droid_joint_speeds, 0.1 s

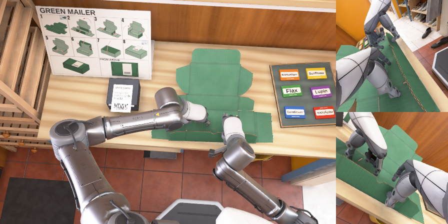R joints 7 12 -52 116 -22 -83 52, 486 -43 46, 14 0 -99, 99 4 14, 22, tips 15 22 123, 17 75 123, 7 47 80, -11 43 71. L joints 46 46 -72 110 71 -45 -19, 508 69 17, -4 -1 -100, -8 100 0, 59, tips 10 1 134, 14 -102 136, 7 -47 79, -11 -44 70. Torso joints 817. Base. Camera 128 144 1246, 33 3 -94, 7 -100 -1

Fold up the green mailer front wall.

[0.02, -0.01, 0.01, -0.03, 0.01, 0.01, 0.00, 0.97, 0.002, 0.018, -0.005, 0.000, 0.000, 0.000, 0.000, 0.000, 0.000, 0.000, 0.000, 0.000, 0.00, 0.00, 0.00, 0.01, -0.01, 0.00, 0.01, 0.42, 0.000, 0.000, 0.000, 0.000, 0.000, 0.000, 0.000, 0.000, 0.000, 0.000, 0.000, 0.000, 0.000, 0.000, 0.000, 0.00]
